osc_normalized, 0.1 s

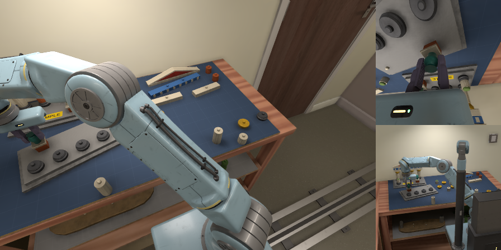R 484 461 84, 0 0 -100, 0 100 0, 26. Base. Camera 12 155 504, 61 -25 -75, -39 -92 0

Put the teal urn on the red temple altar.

[0.003, 0.006, 0.000, 0.000, 0.000, 0.000, -0.13, 0.000, 0.000, 0.000]
